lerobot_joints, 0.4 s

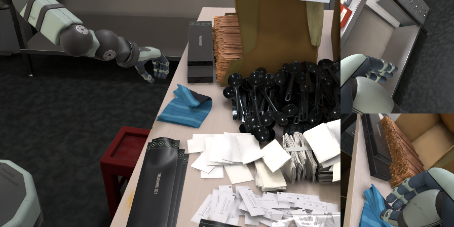R joints 154 60 -78 59 -67 -12 -31, 331 -722 98, 25 -9 -96, 96 -9 26, 10, tips 13 28 105, 18 51 105, 3 51 105, -10 52 102. L joints 142 -5 47 89 46 -15 5, 552 -14 172, 0 0 -100, -100 0 0, 81, tips 13 10 103, 18 -89 104, 3 -89 105, -11 -90 102. Torso joints 574. Camera -459 -1480 725, 61 55 -56, 63 -77 -7
{"right_j1.pos": 153.5, "right_j2.pos": 59.9, "right_j3.pos": -77.9, "right_j4.pos": 58.7, "right_j5.pos": -67.0, "right_j6.pos": -12.4, "right_j7.pos": -31.1, "right_grip.pos": 13, "right_thumb_x.pos": 12.6, "right_thumb_y.pos": 28.0, "right_thumb_z.pos": 104.6, "right_index_x.pos": 17.6, "right_index_y.pos": 50.7, "right_index_z.pos": 105.4, "right_middle_x.pos": 3.4, "right_middle_y.pos": 50.9, "right_middle_z.pos": 105.5, "right_ring_x.pos": -10.5, "right_ring_y.pos": 51.7, "right_ring_z.pos": 102.4, "left_j1.pos": 141.8, "left_j2.pos": -5.1, "left_j3.pos": 46.9, "left_j4.pos": 89.3, "left_j5.pos": 45.7, "left_j6.pos": -15.2, "left_j7.pos": 4.8, "left_grip.pos": 100, "left_thumb_x.pos": 12.6, "left_thumb_y.pos": 10.3, "left_thumb_z.pos": 103.3, "left_index_x.pos": 17.8, "left_index_y.pos": -89.0, "left_index_z.pos": 104.3, "left_middle_x.pos": 3.4, "left_middle_y.pos": -89.5, "left_middle_z.pos": 105.3, "left_ring_x.pos": -10.6, "left_ring_y.pos": -90.1, "left_ring_z.pos": 102.1, "t1.pos": 573.8}

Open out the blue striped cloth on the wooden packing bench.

{"right_j1.pos": 148.4, "right_j2.pos": 80.8, "right_j3.pos": -48.0, "right_j4.pos": 28.7, "right_j5.pos": -54.4, "right_j6.pos": -37.0, "right_j7.pos": -34.2, "right_grip.pos": 13, "right_thumb_x.pos": 12.7, "right_thumb_y.pos": 28.0, "right_thumb_z.pos": 104.7, "right_index_x.pos": 17.6, "right_index_y.pos": 50.4, "right_index_z.pos": 105.8, "right_middle_x.pos": 3.4, "right_middle_y.pos": 50.8, "right_middle_z.pos": 105.5, "right_ring_x.pos": -10.5, "right_ring_y.pos": 51.6, "right_ring_z.pos": 102.4, "left_j1.pos": 141.8, "left_j2.pos": -5.0, "left_j3.pos": 46.8, "left_j4.pos": 89.4, "left_j5.pos": 45.6, "left_j6.pos": -15.2, "left_j7.pos": 4.8, "left_grip.pos": 100, "left_thumb_x.pos": 12.6, "left_thumb_y.pos": 10.3, "left_thumb_z.pos": 103.3, "left_index_x.pos": 17.8, "left_index_y.pos": -89.0, "left_index_z.pos": 104.3, "left_middle_x.pos": 3.4, "left_middle_y.pos": -89.5, "left_middle_z.pos": 105.3, "left_ring_x.pos": -10.6, "left_ring_y.pos": -90.1, "left_ring_z.pos": 102.1, "t1.pos": 573.8}
